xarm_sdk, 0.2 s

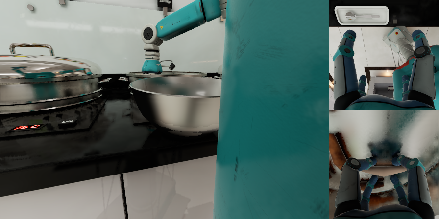R 452 -539 893, 2 6 -100, 0 100 6, 45, tips 0 -29 123, 29 0 123, 0 29 123, -29 0 123. L 419 -2 1173, 0 0 -100, 0 -100 0, 126, tips 0 73 123, 73 0 123, 0 -73 123, -73 0 123. Camera 124 -81 993, 47 -82 -31, -87 -50 0
right.set_servo_cartesian([452.0, -539.1, 893.4, 176.8, 1.4, -180.0])
right.set_gripper_position(301)
right.move_thumb(0.0, -29.3, 122.9)
right.move_index(29.4, 0.0, 122.9)
right.move_middle(0.0, 28.8, 123.5)
right.move_ring(-29.1, 0.0, 123.4)
left.set_servo_cartesian([419.2, -1.5, 1173.1, -180.0, 0.1, 0.0])
left.set_gripper_position(850)
left.move_thumb(0.0, 72.7, 123.1)
left.move_index(72.8, 0.0, 123.1)
left.move_middle(0.0, -72.8, 123.1)
left.move_ring(-72.8, 0.0, 123.1)

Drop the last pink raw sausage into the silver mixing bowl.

right.set_servo_cartesian([452.4, -539.2, 889.8, 176.8, 1.5, -180.0])
right.set_gripper_position(247)
right.move_thumb(0.0, -25.4, 122.4)
right.move_index(23.0, 0.0, 121.4)
right.move_middle(0.0, 21.4, 121.0)
right.move_ring(-21.7, 0.0, 120.9)
left.set_servo_cartesian([418.8, -1.5, 1173.4, -180.0, 0.1, 0.0])
